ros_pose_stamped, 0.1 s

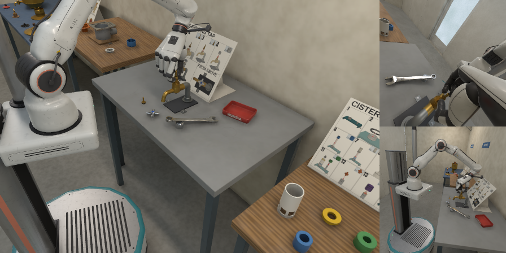R 537 144 981, -2 -4 -100, -69 -73 5, 10, tips 25 45 154, 25 89 157, 9 62 105, -14 57 94, -30 56 85. Base. Camera 223 -875 1570, 28 73 -62, 94 -33 4
pose: {position: {x: 0.5371, y: 0.1437, z: 0.9809}, orientation: {x: 0.929, y: -0.369, z: -0.003, w: 0.024}}
gripper: {position: 0.0095}
thumb: {thumb_x: 0.0246, thumb_y: 0.0446, thumb_z: 0.1544}
index: {index_x: 0.0250, index_y: 0.0894, index_z: 0.1565}
middle: {middle_x: 0.0088, middle_y: 0.0615, middle_z: 0.1049}
ring: {ring_x: -0.0138, ring_y: 0.0572, ring_z: 0.0936}
little: {little_x: -0.0304, little_y: 0.0558, little_z: 0.0847}
base: {forward: 0.0000, left: 0.0000, turn_left: 0.000}

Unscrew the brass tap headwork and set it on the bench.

pose: {position: {x: 0.5369, y: 0.1456, z: 0.9799}, orientation: {x: 0.825, y: -0.565, z: -0.013, w: 0.019}}
gripper: {position: 0.0086}
thumb: {thumb_x: 0.0246, thumb_y: 0.0434, thumb_z: 0.1545}
index: {index_x: 0.0250, index_y: 0.0844, index_z: 0.1565}
middle: {middle_x: 0.0092, middle_y: 0.0613, middle_z: 0.1049}
little: {little_x: -0.0301, little_y: 0.0558, little_z: 0.0849}
base: {forward: 0.0001, left: -0.0001, turn_left: 0.000}
